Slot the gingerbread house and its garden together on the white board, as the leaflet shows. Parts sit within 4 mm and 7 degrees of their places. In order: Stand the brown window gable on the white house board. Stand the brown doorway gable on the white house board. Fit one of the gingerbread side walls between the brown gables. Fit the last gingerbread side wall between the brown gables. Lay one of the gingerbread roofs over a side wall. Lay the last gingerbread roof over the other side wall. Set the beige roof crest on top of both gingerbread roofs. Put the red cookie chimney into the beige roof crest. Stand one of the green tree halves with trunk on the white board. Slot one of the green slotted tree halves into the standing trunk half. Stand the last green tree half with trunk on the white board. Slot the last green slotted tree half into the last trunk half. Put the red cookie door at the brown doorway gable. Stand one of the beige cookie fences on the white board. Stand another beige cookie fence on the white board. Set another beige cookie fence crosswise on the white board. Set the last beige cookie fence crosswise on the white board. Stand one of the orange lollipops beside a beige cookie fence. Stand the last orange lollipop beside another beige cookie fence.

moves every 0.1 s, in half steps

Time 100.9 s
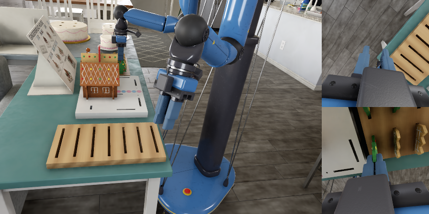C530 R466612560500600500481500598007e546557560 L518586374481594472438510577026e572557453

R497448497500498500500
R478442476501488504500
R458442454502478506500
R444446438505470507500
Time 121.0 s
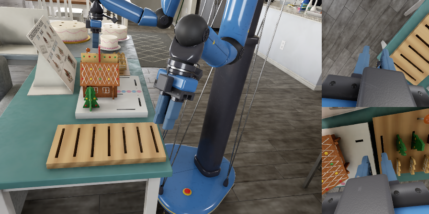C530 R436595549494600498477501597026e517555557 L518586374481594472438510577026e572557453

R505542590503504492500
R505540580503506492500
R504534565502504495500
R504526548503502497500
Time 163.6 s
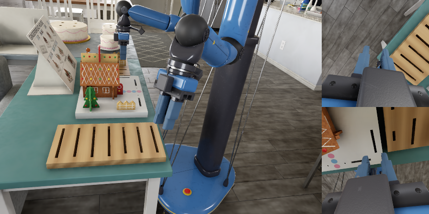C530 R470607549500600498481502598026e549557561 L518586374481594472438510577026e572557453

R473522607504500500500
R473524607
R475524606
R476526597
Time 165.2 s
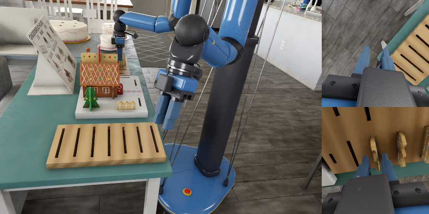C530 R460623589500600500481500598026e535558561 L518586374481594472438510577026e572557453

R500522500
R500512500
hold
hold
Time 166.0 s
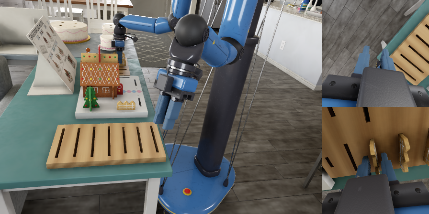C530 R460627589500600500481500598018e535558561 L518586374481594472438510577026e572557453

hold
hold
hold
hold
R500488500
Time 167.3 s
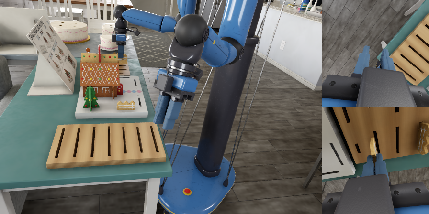C530 R464615570500600500481500598007e543558559 L518586374481594472438510577026e572557453

R521508400
R520514404
R521516410
R517518427
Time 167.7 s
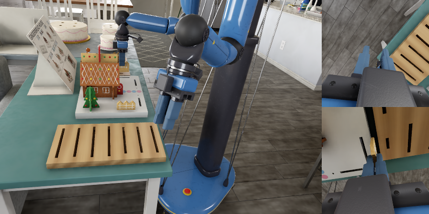C530 R469618550500600501481499598007e548557561 L518586374481594472438510577026e572557453

R511518446
R507514469
R503508490
hold
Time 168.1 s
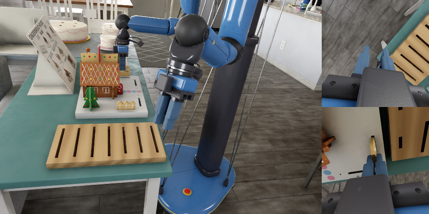C530 R470620544500600500482500598007e548557562 L518586374481594472438510577026e572557453

hold
hold
R500502500
R500506500
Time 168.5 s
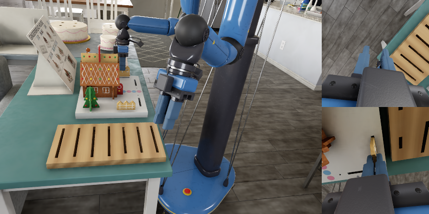C530 R470621544500600500481500598007e548557562 L518586374481594472438510577026e572557453

R500506500
R500506500
R500506500
R500504500
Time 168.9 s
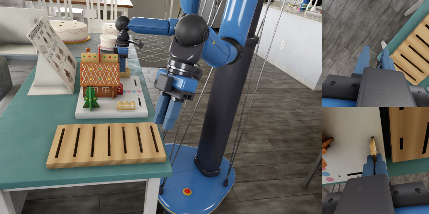C530 R470622544500600500481500598007e548557562 L518586374481594472438510577026e572557453

R500504500
R500504500
R500506500
R500510500
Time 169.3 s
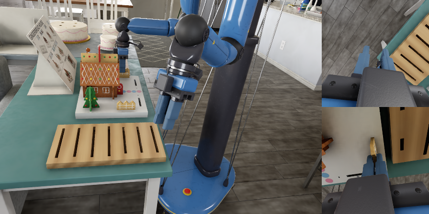C530 R470623544500600500481500598007e548557562 L518586374481594472438510577026e572557453

R500510500
R500510500
R500510500
R500510500
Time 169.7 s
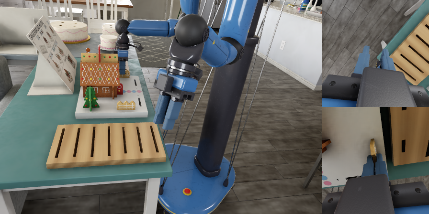C530 R470626544500600500481500598007e548557562 L518586374481594472438510577026e572557453

hold
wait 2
R500500500500500500519
hold
hold
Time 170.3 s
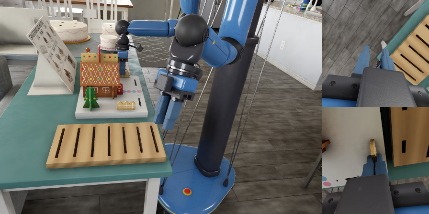C530 R470627544500600500481500598011e548557562 L518586374481594472438510577026e572557453

hold
hold
hold
R499482503
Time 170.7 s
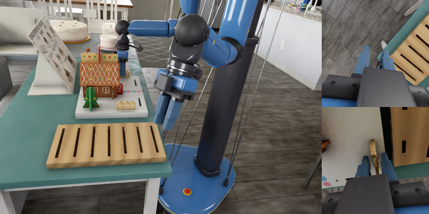C530 R470627544500600500481500598026e548557562 L518586374481594472438510577026e572557453

R499454503497500499500
R496440517
R491442542497500499500
R486454568
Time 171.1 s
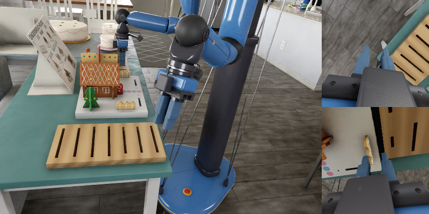C530 R469614551500600498481502598026e548557561 L518586374481594472438510577026e572557453

R481470589
R478484603
R476496608
R477504610504500500500
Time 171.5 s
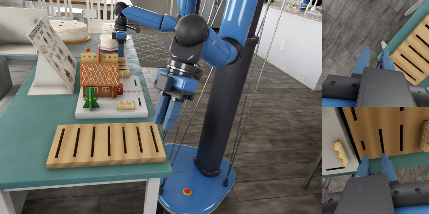C530 R464611573500600497481503598026e543558559 L518586374481594472438510577026e572557453

R477510610
R478514608
R479520600
R482522586504500500500
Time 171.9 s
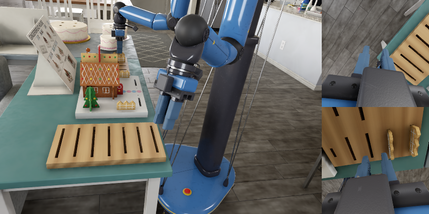C530 R459615595500600498481502598026e533557562 L518586374481594472438510577026e572557453

R488524567
R493520542
R496512517
R497506503
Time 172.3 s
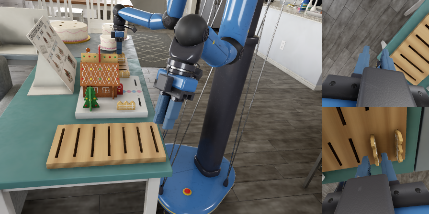C530 R457618603500600500481500598026e528557565 L518586374481594472438510577026e572557453

hold
R502500499
hold
hold
R500516500
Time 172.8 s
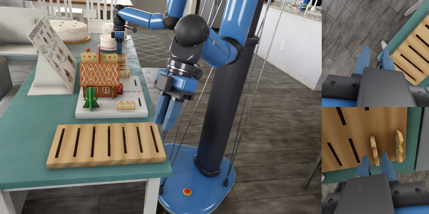C530 R458619603500600500481500598026e528557565 L518586374481594472438510577026e572557453

R500530500
R500534500
R500532500
R500522500
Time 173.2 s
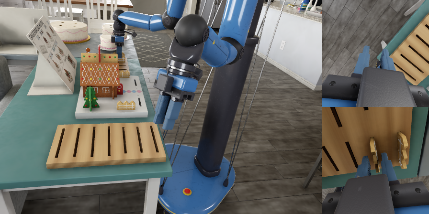C530 R458626603500600500481500598026e527557565 L518586374481594472438510577026e572557453

R500512500
hold
hold
R500500500500500500482
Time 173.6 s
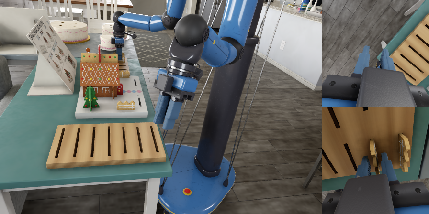C530 R458627603500600500481500598026e527557565 L518586374481594472438510577026e572557453

hold
hold
hold
hold
hold
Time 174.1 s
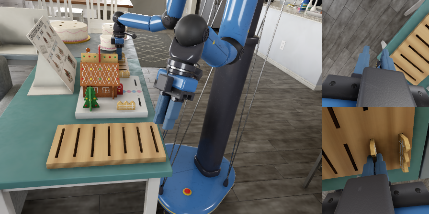C530 R458628603500600500481500598007e527557565 L518586374481594472438510577026e572557453

hold
hold
R502486499
R502472499
R500458500
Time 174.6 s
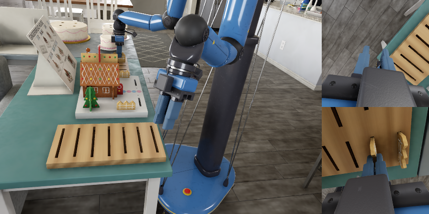C530 R458623603500600500481500598007e528557565 L518586374481594472438510577026e572557453

R501450497500498500500
R506450478500492500500
R515458456500484500500
R523466437500476500500
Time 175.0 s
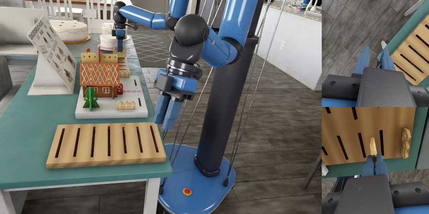C530 R460613596500600500473500596007e531557563 L518586374481594472438510577026e572557453

R528472423499470498500
R532478410499466498500
R533482403500464500500
R536486400500462500500
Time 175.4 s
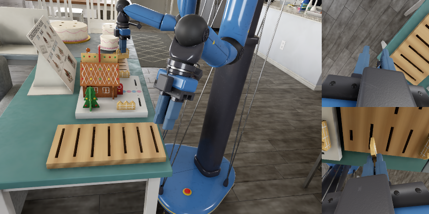C530 R467608576500600501448499586007e543558558 L518586374481594472438510577026e572557453

R537490397499462498500
R537494397497462499500
R537498397498462501500
R539502397498462501500
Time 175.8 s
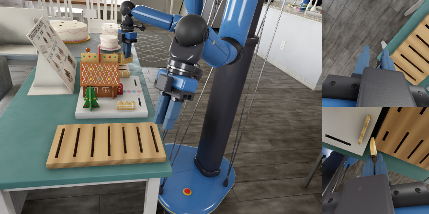C530 R474607556500600501428499570007e554556561 L518586374481594472438510577026e572557453

R538504395498462501500
R536506396497462499500
R536510396497462499500
R536514396497462499500
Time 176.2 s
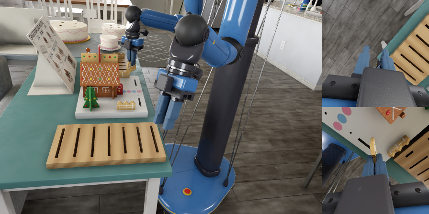C530 R483608533500600501411499546007e554556568 L518586374481594472438510577026e572557453

R535516396498462501500
R534516394498462501500
R534518394497462499500
R530522396497462499500
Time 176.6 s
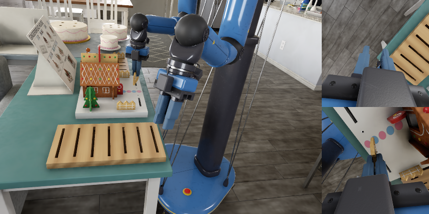C530 R491613508499600501401499515007e546557568 L518586374481594472438510577026e572557453

R527524399497462499500
R523522405497464499500
R520522415499468498500
R515522430499474498500
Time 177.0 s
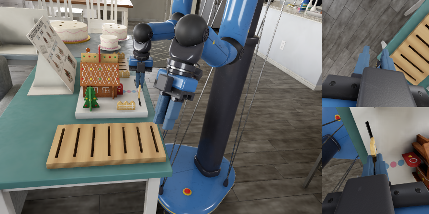C530 R496617490499600501400499491007e537558558 L518586374481594472438510577026e572557453

R511520446497480499500
R505514470497490499500
R503508490
hold
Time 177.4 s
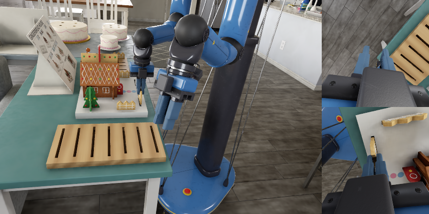C530 R498621482500600500402500482007e535557553 L518586374481594472438510577026e572557453

hold
hold
hold
R500502500500498500500
R500506500
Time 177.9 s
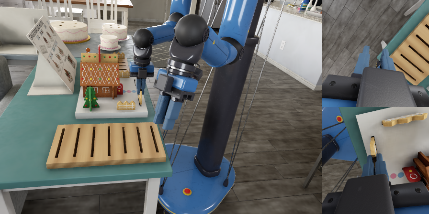C530 R498621483500600500402500482007e535557553 L518586374481594472438510577026e572557453

R500508500
R500506500
R500504500
R500504500
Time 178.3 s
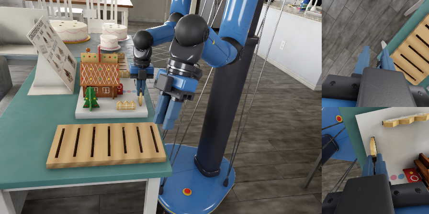C530 R498622483500600500402500481007e535557553 L518586374481594472438510577026e572557453

R500504500
R500506500
R500506500
R500508500
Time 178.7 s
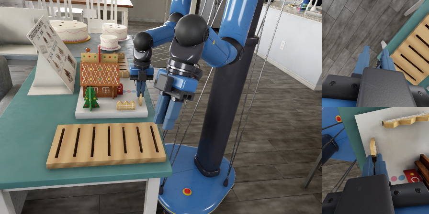C530 R498624483500600500402500481007e535557553 L518586374481594472438510577026e572557453

R500510500
R500510500
R500510500
R501510502
